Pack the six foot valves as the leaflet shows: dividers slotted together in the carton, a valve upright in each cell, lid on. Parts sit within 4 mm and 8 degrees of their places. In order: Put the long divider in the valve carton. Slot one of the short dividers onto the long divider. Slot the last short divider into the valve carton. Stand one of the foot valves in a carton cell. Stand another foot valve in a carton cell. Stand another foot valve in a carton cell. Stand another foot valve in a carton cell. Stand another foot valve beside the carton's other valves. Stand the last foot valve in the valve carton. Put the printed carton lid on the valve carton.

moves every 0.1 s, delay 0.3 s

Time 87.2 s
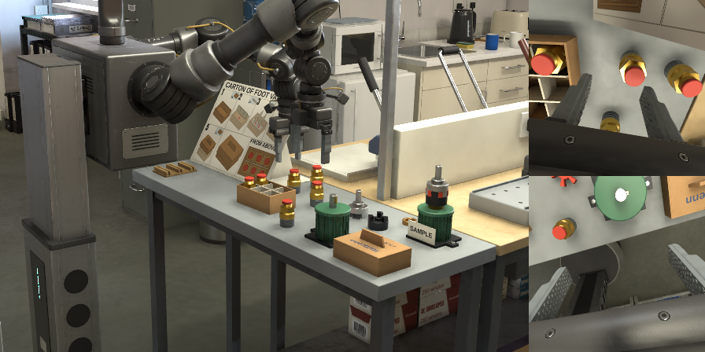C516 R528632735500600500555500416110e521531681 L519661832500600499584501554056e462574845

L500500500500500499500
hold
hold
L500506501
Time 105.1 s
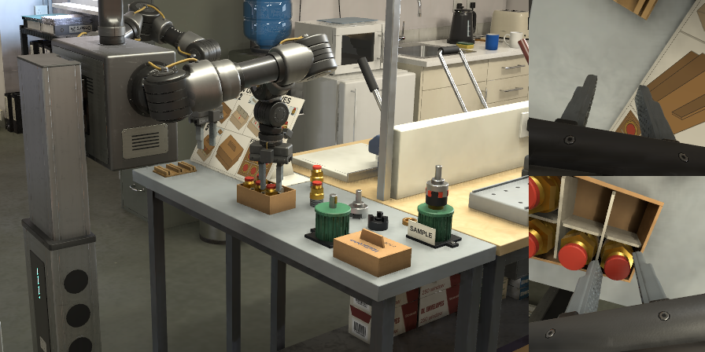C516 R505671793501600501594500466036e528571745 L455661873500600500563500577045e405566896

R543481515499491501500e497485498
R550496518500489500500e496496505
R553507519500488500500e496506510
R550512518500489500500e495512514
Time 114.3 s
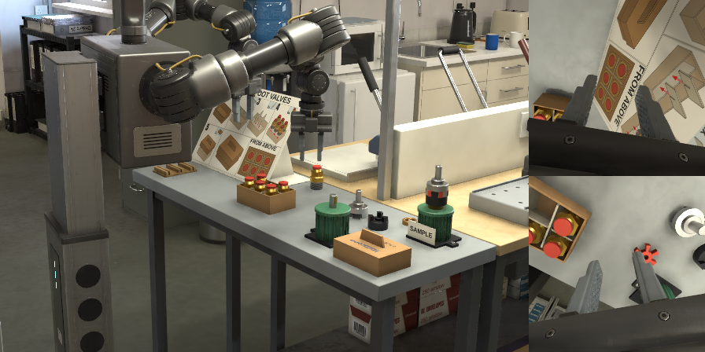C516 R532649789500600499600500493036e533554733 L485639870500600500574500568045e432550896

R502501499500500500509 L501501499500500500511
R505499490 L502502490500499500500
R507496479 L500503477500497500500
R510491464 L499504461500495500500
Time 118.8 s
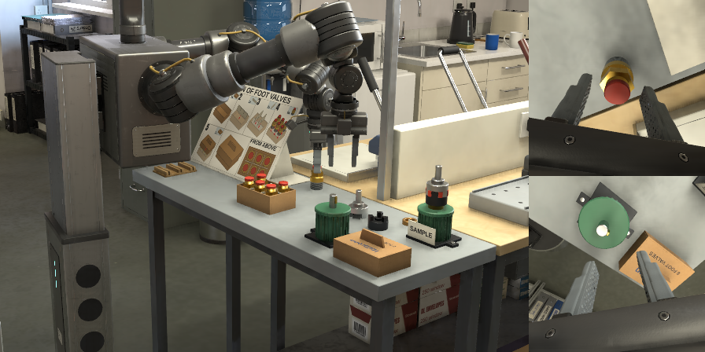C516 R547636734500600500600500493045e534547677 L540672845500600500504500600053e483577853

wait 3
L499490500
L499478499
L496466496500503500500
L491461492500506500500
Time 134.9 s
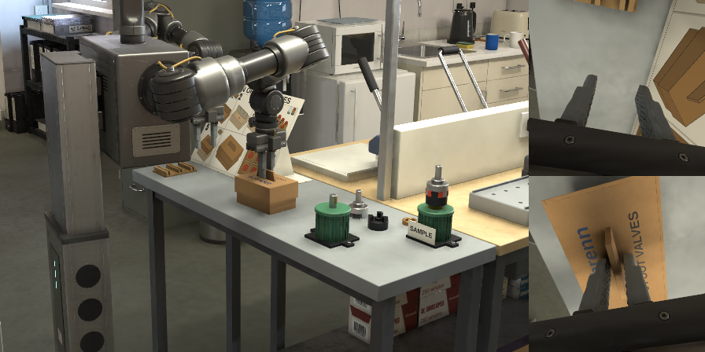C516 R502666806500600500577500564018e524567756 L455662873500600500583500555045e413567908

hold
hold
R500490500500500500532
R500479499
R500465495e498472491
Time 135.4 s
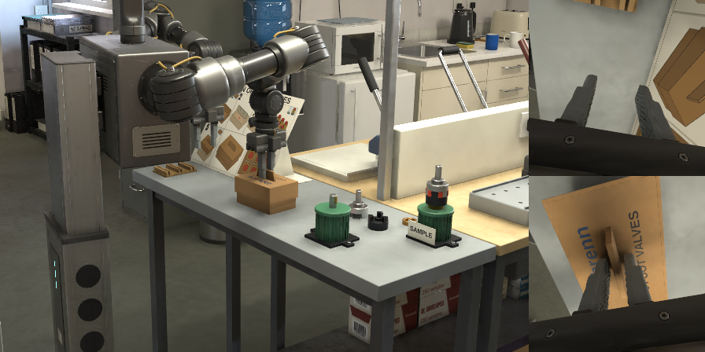C516 R502666805500600500576500564018e524567756 L455661872500600500583500555045e413567908

R500458489500500500540
R501459476500500500538
R503468462
R504478453
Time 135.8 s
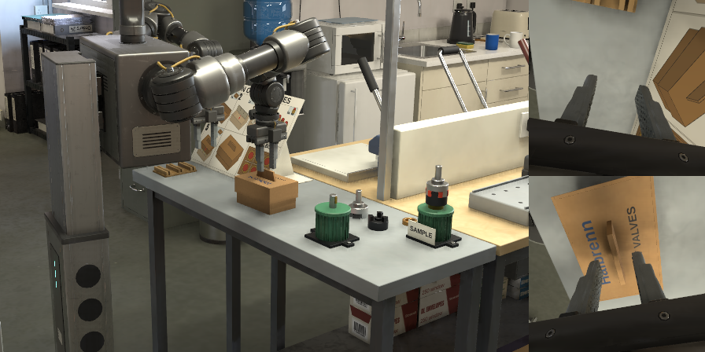C516 R502658805500600500577500564042e524561754 L455662873500600500583500555045e413567908

R504485452
R503491460e510488467
R502494472e506491477
R501497485
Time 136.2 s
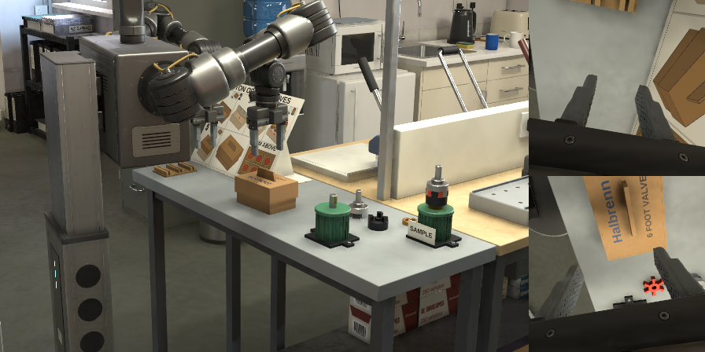C516 R502644791501600500577499564080e528550741 L455662873500600500583500555045e413567908

hold
hold
hold
hold
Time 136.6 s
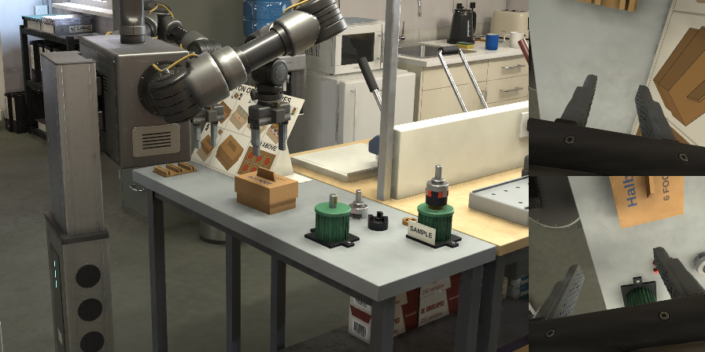C516 R503640779501600500577499564080e531547730 L455661872500600500583500555045e413567908

hold
hold
hold
hold
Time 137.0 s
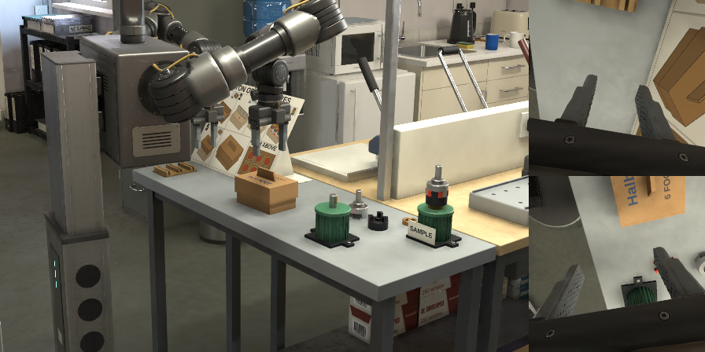C516 R503641779500600500577500564080e532547730 L455662873500600500583500555045e413567908

hold
hold
hold
hold
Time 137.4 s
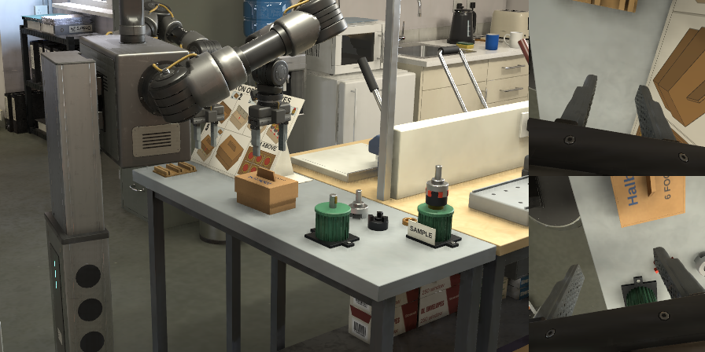C516 R503641779500600500577500564080e532547730 L455662873500600500583500555045e413567908

hold
hold
hold
hold
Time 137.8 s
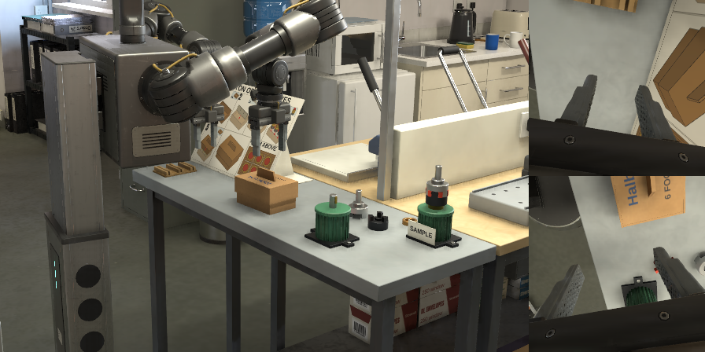C516 R503641779500600500577500564080e532547730 L455661873500600500583500555045e413567908

done
